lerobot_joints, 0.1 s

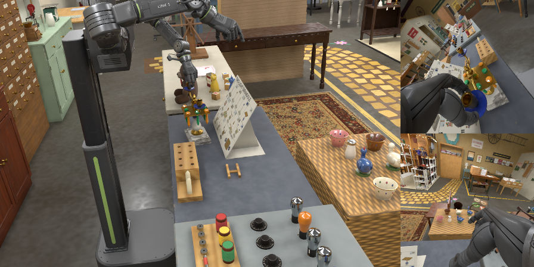R joints 3 112 9 111 100 -49 64, 501 -359 623, 21 44 -87, 90 -44 0, 53, tips 12 -5 104, 12 84 105, 5 37 62, -8 34 55, -18 33 50. L joints 85 74 -123 120 91 -27 -35, 367 233 257, -2 3 -100, -35 94 3, 35, tips 13 -15 104, 19 -63 105, 5 -63 105, -8 -34 55, -18 -33 50. Torso joints 923. Base. Camera 291 -1701 961, 5 89 -46, 99 -9 -7
{"right_j1.pos": 3.0, "right_j2.pos": 112.3, "right_j3.pos": 9.3, "right_j4.pos": 111.0, "right_j5.pos": 100.0, "right_j6.pos": -49.3, "right_j7.pos": 64.1, "right_grip.pos": 65, "right_thumb_x.pos": 12.3, "right_thumb_y.pos": -4.8, "right_thumb_z.pos": 104.2, "right_index_x.pos": 12.3, "right_index_y.pos": 83.8, "right_index_z.pos": 105.1, "right_middle_x.pos": 5.2, "right_middle_y.pos": 36.8, "right_middle_z.pos": 62.0, "right_ring_x.pos": -8.2, "right_ring_y.pos": 34.0, "right_ring_z.pos": 55.3, "right_little_x.pos": -17.7, "right_little_y.pos": 32.6, "right_little_z.pos": 50.0, "left_j1.pos": 85.0, "left_j2.pos": 74.1, "left_j3.pos": -122.9, "left_j4.pos": 119.5, "left_j5.pos": 91.0, "left_j6.pos": -26.6, "left_j7.pos": -35.2, "left_grip.pos": 44, "left_thumb_x.pos": 12.5, "left_thumb_y.pos": -15.1, "left_thumb_z.pos": 104.3, "left_index_x.pos": 19.4, "left_index_y.pos": -63.5, "left_index_z.pos": 105.4, "left_middle_x.pos": 4.8, "left_middle_y.pos": -62.6, "left_middle_z.pos": 105.1, "left_ring_x.pos": -8.1, "left_ring_y.pos": -34.0, "left_ring_z.pos": 55.1, "left_little_x.pos": -18.1, "left_little_y.pos": -33.2, "left_little_z.pos": 49.9, "t1.pos": 922.6, "forward.pos": 0.0, "left.pos": 0.0, "turn_left.pos": 0.0}

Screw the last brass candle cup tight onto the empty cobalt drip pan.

{"right_j1.pos": 2.9, "right_j2.pos": 112.4, "right_j3.pos": 9.4, "right_j4.pos": 111.0, "right_j5.pos": 100.1, "right_j6.pos": -49.3, "right_j7.pos": 64.1, "right_grip.pos": 65, "right_thumb_x.pos": 12.1, "right_thumb_y.pos": -5.3, "right_thumb_z.pos": 104.2, "right_index_x.pos": 11.7, "right_index_y.pos": 83.0, "right_index_z.pos": 105.0, "right_middle_x.pos": 5.2, "right_middle_y.pos": 36.9, "right_middle_z.pos": 61.2, "right_ring_x.pos": -8.3, "right_ring_y.pos": 34.0, "right_ring_z.pos": 55.3, "right_little_x.pos": -18.0, "right_little_y.pos": 33.1, "right_little_z.pos": 49.4, "left_j1.pos": 68.6, "left_j2.pos": 78.9, "left_j3.pos": -108.7, "left_j4.pos": 128.5, "left_j5.pos": 40.6, "left_j6.pos": -28.2, "left_j7.pos": 28.6, "left_grip.pos": 44, "left_thumb_x.pos": 12.4, "left_thumb_y.pos": -15.3, "left_thumb_z.pos": 104.3, "left_index_x.pos": 19.3, "left_index_y.pos": -63.4, "left_index_z.pos": 105.4, "left_middle_x.pos": 4.8, "left_middle_y.pos": -62.7, "left_middle_z.pos": 105.1, "left_ring_x.pos": -8.1, "left_ring_y.pos": -34.1, "left_ring_z.pos": 54.9, "left_little_x.pos": -17.8, "left_little_y.pos": -33.3, "left_little_z.pos": 49.3, "t1.pos": 922.3, "forward.pos": 0.0, "left.pos": 0.1, "turn_left.pos": 0.0}
